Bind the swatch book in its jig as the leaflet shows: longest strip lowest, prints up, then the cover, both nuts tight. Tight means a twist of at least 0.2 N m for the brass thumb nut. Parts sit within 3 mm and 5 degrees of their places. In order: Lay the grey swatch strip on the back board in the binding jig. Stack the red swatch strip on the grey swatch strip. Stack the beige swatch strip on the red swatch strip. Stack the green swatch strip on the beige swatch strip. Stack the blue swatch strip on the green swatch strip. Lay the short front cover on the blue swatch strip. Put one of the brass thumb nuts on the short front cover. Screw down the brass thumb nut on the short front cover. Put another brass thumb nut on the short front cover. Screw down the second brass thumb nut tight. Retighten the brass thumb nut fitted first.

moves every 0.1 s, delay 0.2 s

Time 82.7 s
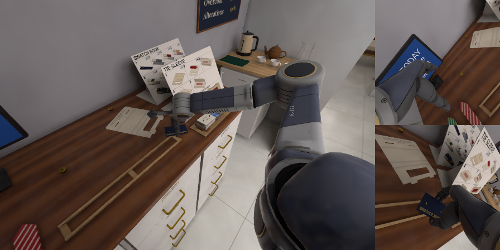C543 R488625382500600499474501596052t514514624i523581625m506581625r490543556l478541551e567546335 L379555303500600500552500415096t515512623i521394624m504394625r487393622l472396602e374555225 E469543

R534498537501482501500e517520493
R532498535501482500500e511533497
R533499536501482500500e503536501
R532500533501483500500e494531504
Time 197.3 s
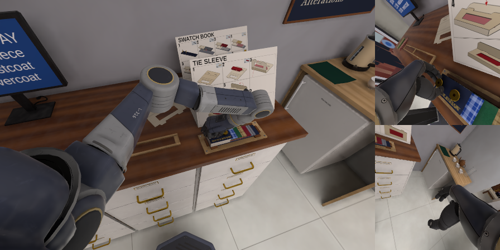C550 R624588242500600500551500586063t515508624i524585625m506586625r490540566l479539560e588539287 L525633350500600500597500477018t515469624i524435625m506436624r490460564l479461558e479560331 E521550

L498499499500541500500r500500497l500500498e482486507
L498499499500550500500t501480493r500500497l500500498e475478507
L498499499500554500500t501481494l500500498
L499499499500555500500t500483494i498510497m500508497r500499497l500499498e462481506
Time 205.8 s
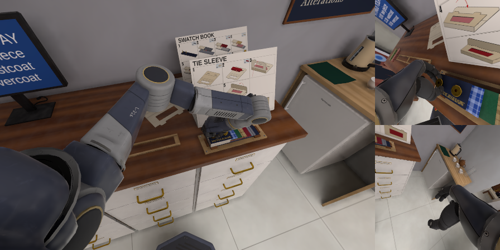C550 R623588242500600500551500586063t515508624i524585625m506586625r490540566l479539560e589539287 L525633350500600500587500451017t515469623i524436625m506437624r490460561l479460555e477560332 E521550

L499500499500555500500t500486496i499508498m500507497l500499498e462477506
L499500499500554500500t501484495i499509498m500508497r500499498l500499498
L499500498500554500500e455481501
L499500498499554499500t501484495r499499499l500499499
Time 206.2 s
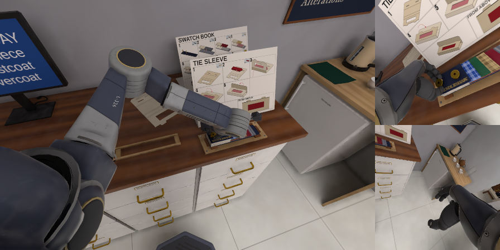C550 R624589242500600500551500586063t515508624i524585625m506586625r490540566l479539560e589539287 L525633351499600500524501403017t515469623i524436625m505437625r490459558l479459552e463551335 E521550

L499500498499553500500e454485495
L499500498500546500500t500486495i498508497r500499499e468485493
L499499498500535499500t500490497i499506498m501506498
L500499498499519499500t500497499i500502499m500502499
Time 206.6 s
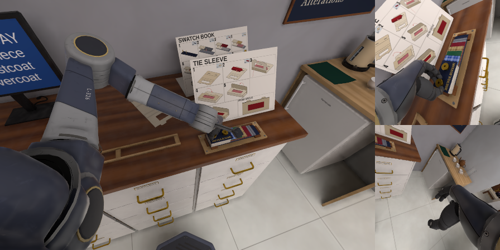C550 R624589242500600500551500586063t515508624i524585625m506586625r490540566l479539560e589539287 L525633350499600501447500415017t515469623i524436625m505437625r490458557l478458551e444544334 E521550

Lt500501500i501500500m500499500r500501500
Lt500502500i500498500m499498500
Lt500503500i500497500m500497500
hold
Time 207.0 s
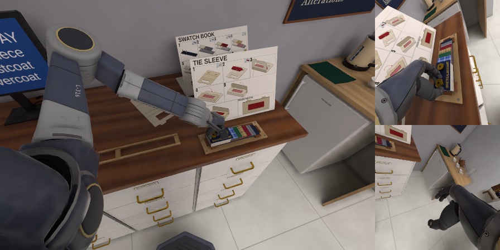C550 R624588242500600500551500586063t515508624i524585625m506586625r490540566l479539560e589539287 L525633350500600500428500431020t515470623i525435625m505435625r490459556l478458551e438540332 E521550

Lt500501500
hold
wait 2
L499500499500487500500e506506503
L499500499500471500500
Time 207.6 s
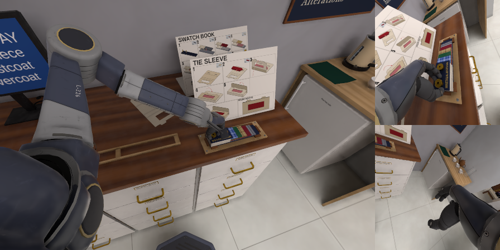C550 R624588242500600500551500586063t515508624i524585625m506586625r490540566l479539560e589539287 L525633350500600500428500430025t515472623i525432625m505433625r490459556l478458551e438540333 E521550

L500499499501458500500t500501500r500500503l500501501e529516507
L501499499501450500500
L501499499500446500500r500500503l500501501e548517504
L500500499500445500500t500501501i499500500m501499500r500500504l501503503
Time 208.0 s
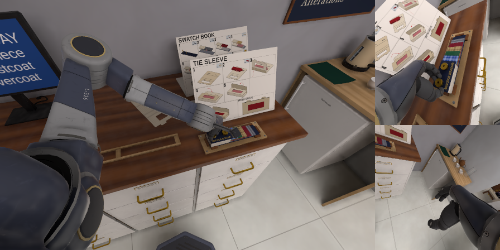C550 R624589242500600500551500586063t515508624i524585625m506586625r490540566l479539560e589539287 L525633350500600500459500409025t515473623i525432625m505433625r490459557l478458551e445545334 E521550

L500499500501445501500r500501504l501501505e548518497
L499500499500445501500r500500504
L499499499500444500500l500500503e538520492
L498499499500446500500t501501500r500500502
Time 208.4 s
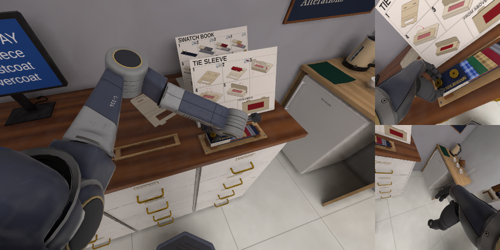C550 R624588242500600500551500586063t515508624i524585625m506586625r490540566l479539560e588539287 L525633351500600500539500408027t514474624i524432625m506432625r490460562l479461555e464552335 E521550

L498500499500455500500r500500502l500500502
L498501499500466500500t500496500i500503500m500504500l500500502
L499499500500481500500t500495500i500504500m500505500
Lt500495500i500504500m500505500
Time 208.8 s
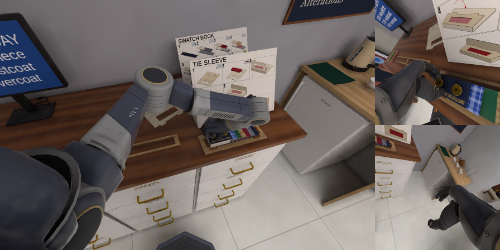C550 R624590242500600500551500586063t515508624i524585625m506586625r490540566l479539560e588540287 L525634350500600500592500462027t515475624i524432625m506432625r490460565l479461558e477562332 E521550

Lt500498499i500501499m500501499
Lt501489497i499504499m500505498r500500498l500500498
L499499499500500500500t502481493i499509497m499508496r500500497l501500497
L499499499500502500500t502478492i498511497m499510496
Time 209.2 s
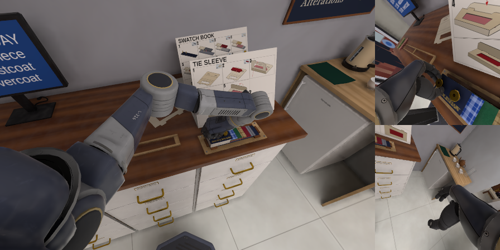C550 R624590242500600500551500586063t515508624i524585625m506586625r490540566l479539560e589540287 L525634351500600500598500478021t515471624i524435625m506435625r490460566l478461559e479564331 E521550

L498499499500514500500r500500497l501499497e495492503
L498499499500527500500t502479493i498512497m500511496r500500497
L498499499500540500500t502480493l500500498
L498499500500550500500t501480493m500510496r499500497l500500498e474482508
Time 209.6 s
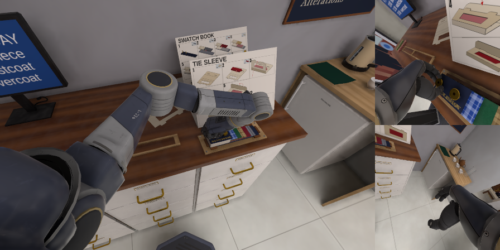C550 R624588242500600500551500586063t515508624i524585625m506586625r490540566l479539560e588539287 L525633350500600500595500469017t515468623i523435625m506436625r491460563l479461556e478561332 E521550

L498499499500554500500t501482494i499511497l500500498
L499500499500555500500t500484495i499510497m500508497r500499497l500499498e462478506
L499500499500555500500t500485495i499509497l500499498
L499499499500554500500t500486496i498507498m500507498r500499498e454482501
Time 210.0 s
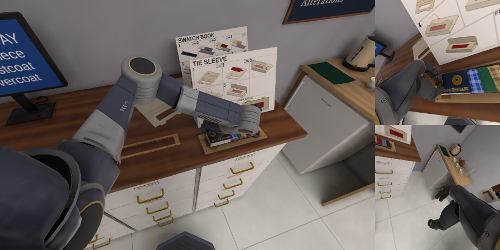C550 R624589242500600500551500586063t515508624i524585625m506586625r490540566l479539560e589540287 L525634351500600500553501415017t516468624i524435625m506436625r490460559l479460553e467555335 E521550

L499500498499554500500t500487496m500506498r499499499l500499499e455481497
L499500498499553500500
L499499498500545499500t501487496r500499499e465487494
L499499498500534499500t500491497i500505498m500505498
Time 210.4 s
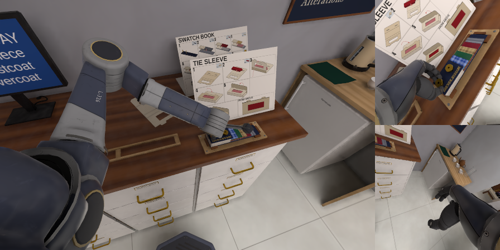C550 R624588242500600500551500586063t515508624i524585625m506586625r490540566l479539560e589539287 L525633350499600500473500404018t515469624i523436625m506436625r490459557l478459551e448546335 E521550

L500500498500519499500t500497499i500502499m500502499
L500500498499506499500t500501500i500499500m500499500r500501500
L500499498t500502500i499498500m500498500
Lt500503500i500497500m500497500
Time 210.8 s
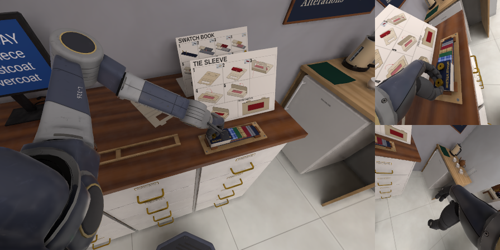C550 R624589242500600500551500586063t515508624i524585625m506586625r490540566l479539560e589540287 L525634350500600501429501430019t515469624i524435625m506436625r490458556l478458551e438542333 E521550

Li500498500
Li500499500
hold
hold
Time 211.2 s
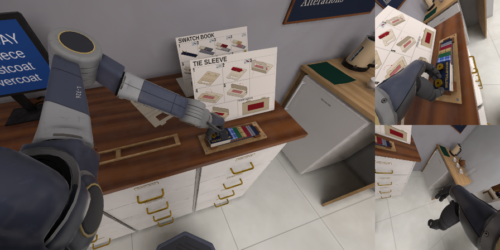C550 R624589242500600500551500586063t515508624i524585625m506586625r490540566l479539560e589540287 L525634350500600500428500430025t515472624i523432625m506432625r490459556l478458551e438542333 E521550

hold
L499500499500487500500t500501500r500500502l500501501e507506502
L500500499500472500500t500502500r500501504l500500503
L501499499500459500500r500501503l500501503e528517507
L500499500500449500500r500501506l501502503e541515507
L500499499501445500500l501502503
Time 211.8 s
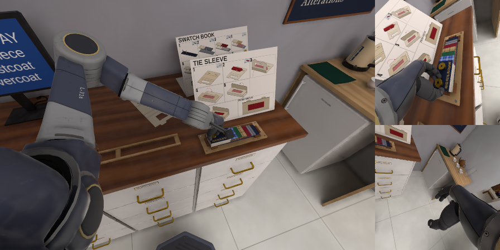C550 R624588242500600500551500586063t515508624i524585625m506586625r490540566l479539560e589539287 L525633350500600500444500417026t515473624i523432625m506432625r490459558l478459552e441544334 E521550

L501500499501445501500r500500504l501501503e549521501
L500500499500445501500l501501502e548519497
L499499499500445501500t500501501r500500502l500500502
L499499499500445500500e537520493
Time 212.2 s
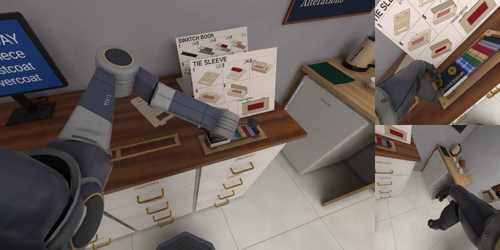C550 R624589242500600500551500586063t515508624i524585625m506586625r490540566l479539560e589540287 L525634351501600500519500402027t515474624i523432625m506432625r490460564l479461557e459552336 E521550

L499500499500446500500
L499499499500454500500l500500501e526516491
L498499499499466500500t500495500i501503500m501504500
L497501499500481500500t500494500i501504500m501505500
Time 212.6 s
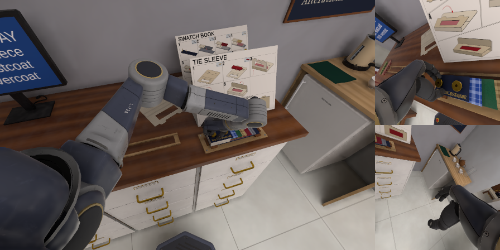C550 R624587242500600500551500586063t515508624i524585625m506586625r490540566l479539560e588539287 L525632351500600501585500448028t515475625i523432625m506432625r490460566l479461558e474559333 E521550

Li500504500m500505500
L499499499500500500500t500499500i499500500m500501500
Lt501492497i499503499m499503498r500499499l500499499
Lt502484495i499506498m500506497r500500497l501500498
